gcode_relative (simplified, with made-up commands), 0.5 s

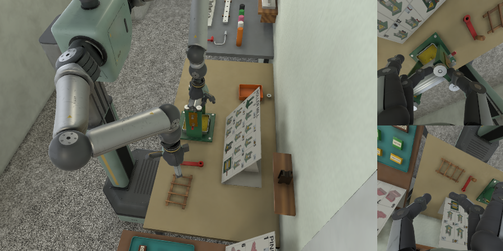R 392 -369 326, 0 0 -100, -46 89 0, 36, tips 0 -28 145, 23 102 129, 0 26 147, -23 102 129. L 426 21 252, -1 1 -100, -66 -75 0, 27, tips 0 23 145, 23 -78 145, 0 -22 147, -23 -78 145. Base. Camera 570 -893 1277, -13 61 -78, 99 16 -5

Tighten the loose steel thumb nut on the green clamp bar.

T2 G91 G1 X-0.2 Y-0.8 Z0.1 A-0.2 B-0.4 C56.9 S31.7
T2 M100 (thumb) 0.0 1.0 0.1
T2 M100 (index) 0.0 -20.1 -11.2
T2 M100 (ring) 0.0 -18.6 -10.4
